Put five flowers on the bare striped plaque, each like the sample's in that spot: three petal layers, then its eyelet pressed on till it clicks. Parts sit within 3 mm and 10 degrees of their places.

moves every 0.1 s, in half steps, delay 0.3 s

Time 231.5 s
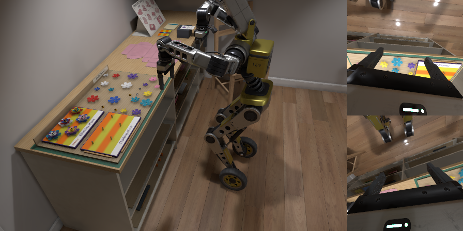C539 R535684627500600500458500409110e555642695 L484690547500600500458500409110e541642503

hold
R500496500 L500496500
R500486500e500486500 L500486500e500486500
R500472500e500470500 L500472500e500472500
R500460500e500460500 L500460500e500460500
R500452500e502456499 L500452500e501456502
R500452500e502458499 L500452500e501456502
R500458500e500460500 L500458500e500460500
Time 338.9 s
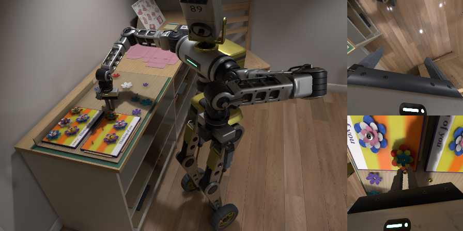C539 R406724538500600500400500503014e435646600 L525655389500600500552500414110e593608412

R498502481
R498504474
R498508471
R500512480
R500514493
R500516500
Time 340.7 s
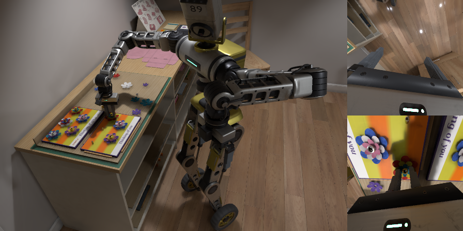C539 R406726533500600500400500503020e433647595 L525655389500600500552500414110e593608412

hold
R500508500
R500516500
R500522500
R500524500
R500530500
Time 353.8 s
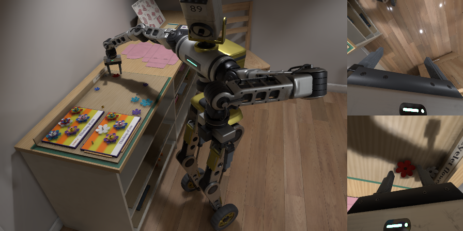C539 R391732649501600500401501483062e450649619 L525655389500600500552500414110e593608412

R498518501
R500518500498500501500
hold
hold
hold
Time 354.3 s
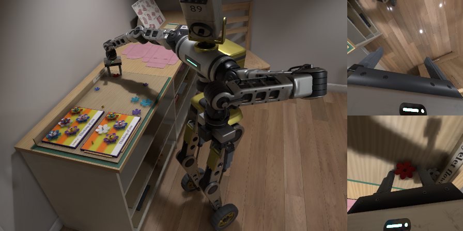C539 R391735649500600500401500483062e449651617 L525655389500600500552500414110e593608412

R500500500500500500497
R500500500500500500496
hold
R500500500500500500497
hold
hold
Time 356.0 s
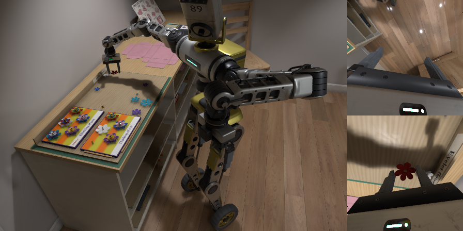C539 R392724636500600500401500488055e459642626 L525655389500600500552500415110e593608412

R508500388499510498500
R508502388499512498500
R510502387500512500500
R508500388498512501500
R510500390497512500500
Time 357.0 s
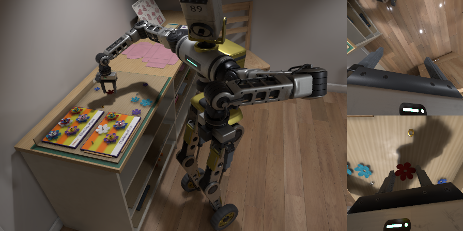C539 R397724571500600500400500510055e448645617 L525655389500600500552500415110e593608412

R508502388500512500500
R508500388500512500500
R507500390498512501500
R508500394498510501500
R508500401500508500500
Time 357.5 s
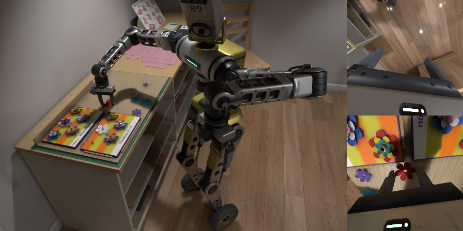C539 R399724544500600501402500519055e435649600 L525655389500600500552500415110e593608412

R507500420500508500500
R505500446
R502498473498502501500
R500498490
hold
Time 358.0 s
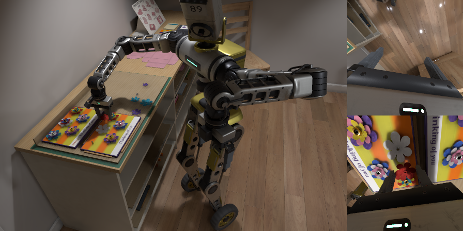C539 R401724518500600500404500528055e428652581 L525655389500600500552500415110e593608412

hold
hold
R497500490500500497500
R493502478
R489504466
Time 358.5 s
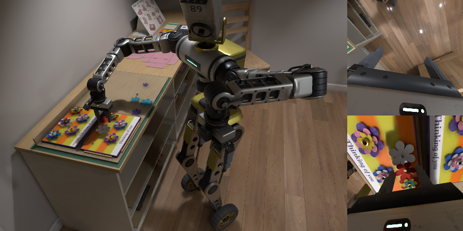C539 R401724516500600500404500528055e428652581 L525655389500600500552500415110e593608412

R488506461
R492510473
R497516490
R499520498
R500520500
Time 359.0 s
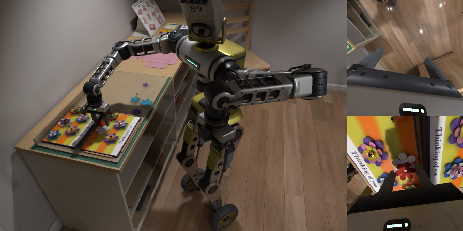C539 R399725508501600500404501528055e427654572 L525655389500600500552500415110e593608412

R500520500
R500518500500500500507
R500510500e500494500
Re499494498
hold
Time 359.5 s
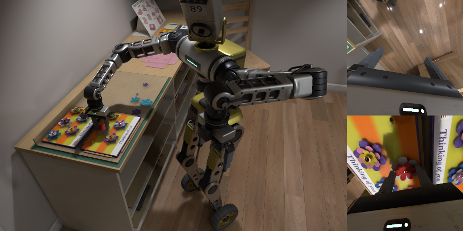C539 R398731508501600500404501529060e427656571 L525655389500600500552500415110e593608412

hold
hold
R500488500500500503500
R501476502
R507466510
R518462524500496500510
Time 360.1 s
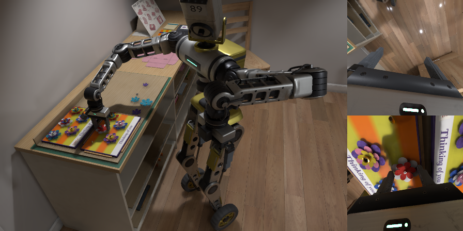C539 R398731508501600500404501528062e427655571 L525655389500600500552500415110e593608412

R537470545500488500500
R555486563500484500510
R564498575500482500500
R566504578502482499500
R567504579502482499500
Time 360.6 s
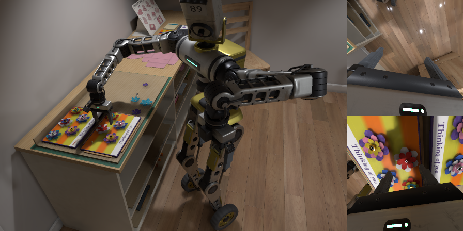C539 R405722515499600500403499523082e429651584 L525655389500600500552500414110e593608412

R569506578500480497500
R569506578499480498500
R569506578500482500500
R569506578502482499500
R567506579502480499500
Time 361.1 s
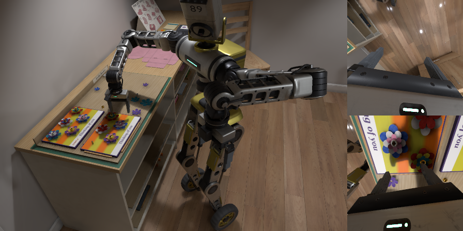C539 R423723536499600500400499505082e440648607 L525655389500600500552500415110e593608412

R566506578502480499500
R563510573500482500500
R555520563499486498500
R547528552500488497500
R530528533502492499500
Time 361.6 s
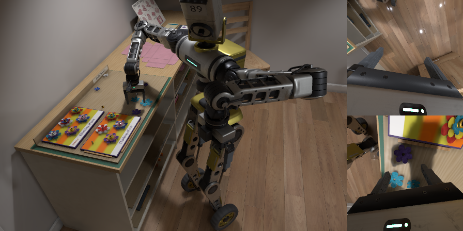C539 R443725560499600500401499485082e458642625 L525655389500600500552500415110e593608412

R512524516
R504516505500498500500
R501506502
hold
hold
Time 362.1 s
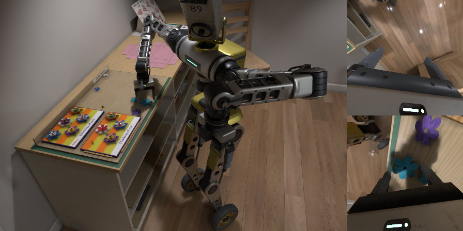C539 R450731568500600500402500479082e463640629 L525655389500600500552500415110e593608412

R499508498
R499516498502502499500
R499520498
R497518500
R500510500
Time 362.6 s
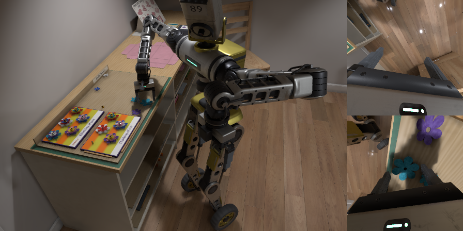C539 R450733568500600500402500479082e462641628 L525655389500600500552500415110e593608412

hold
R500500500
R500500500500500500497
hold
R500500500500500500497
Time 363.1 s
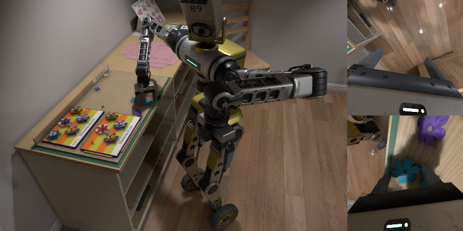C539 R450736567500600500402500479081e461642627 L525655389500600500552500415110e593608412

hold
R500500500500500500497
hold
hold
R500494500
R499486498
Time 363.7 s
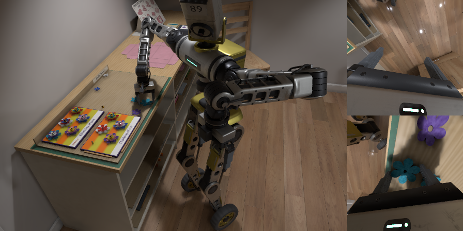C539 R450736567500600500402500479074e461642627 L525655389500600500552500415110e593608412

R498468497
R494454492
R478454474
R458462451
R443478431
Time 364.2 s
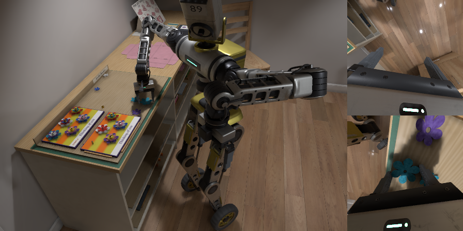C539 R450731567500600500402500479074e463640628 L525655389500600500552500414110e593608412

R434492419e419528436
R431498415e419520426
R428498414
R428500414498498501500
R428500414
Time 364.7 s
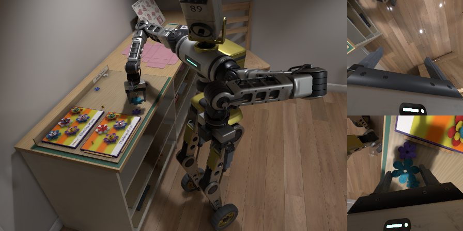C539 R434724548501600500402501479074e446646615 L525655389500600500552500415110e593608412

R429500413
R429500413
R429500416
R429500416
R428500414
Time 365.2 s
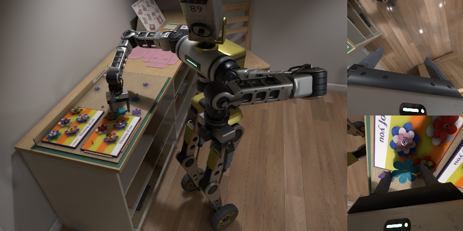C539 R416724527501600500402501478074e432650592 L525655389500600500552500414110e593608412

R429500416e483502395
R433500421501498502500
R440500430
R457502450
R473502470
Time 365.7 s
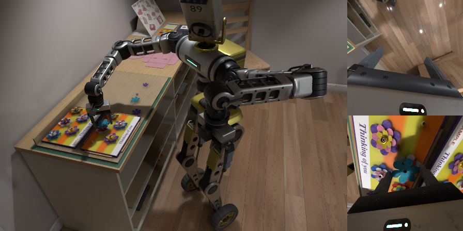C539 R395724501501600500403501478074e426652564 L525655389500600500552500415110e593608412

R486502488
hold
R498500501
hold
R499500498498500501500
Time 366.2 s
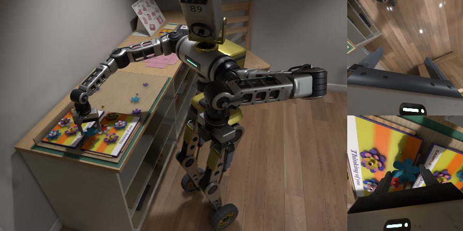C539 R389724493500600501403500477074e427653552 L525655389500600500552500414110e593608412

R502500489
R505500476
R510500460
R511502452
R509508463
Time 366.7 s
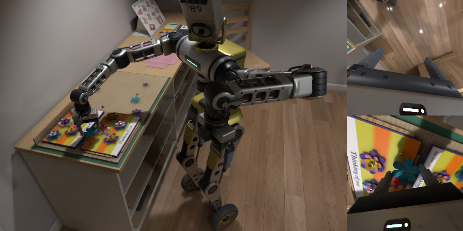C539 R389724490500600500403500477074e428653550 L525655389500600500552500415110e593608412

R506516481
R501518494
R499518498
R500520500
R500522500
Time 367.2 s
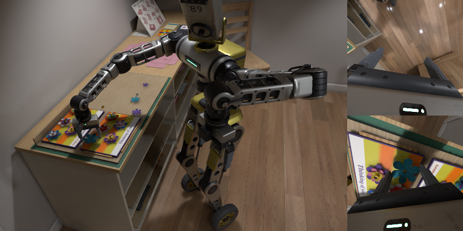C539 R391727483500600500403500478074e430655541 L525655389500600500552500414110e593608412

R500522500
R497518500498500501508
R497512500
hold
hold
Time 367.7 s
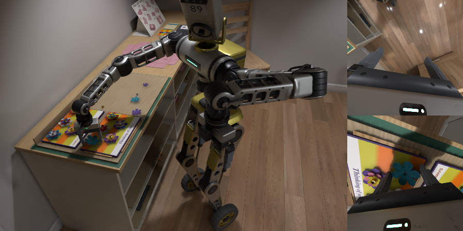C539 R391732483500600499403499477082e431658540 L525655389500600500552500415110e593608412

hold
hold
R501500502502508499500
R501500502502516499500
R500500500502518499500
R500500500500518500500
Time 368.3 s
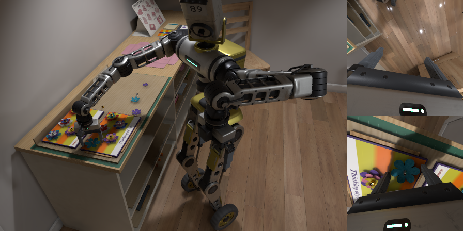C539 R391733483500600500402500480082e432658540 L525655389500600500552500414110e593608412

hold
hold
hold
R500500500500500500497
hold
